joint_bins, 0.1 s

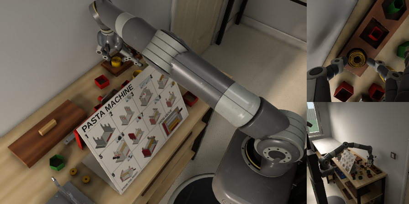R joints -6 66 -43 55 8 80 108, 766 -205 53, -2 -18 -98, -92 -38 8, 47, tips 0 -37 176, 30 116 164, 0 33 178, -30 116 164. Torso joints 753. Base. Camera 199 518 915, 27 -55 -79, -86 -50 5

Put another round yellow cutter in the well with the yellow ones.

128 128 128 128 128 128 128 90 128 128 128 128 130 126 128 129 128 128 130 126 128 128 128 128
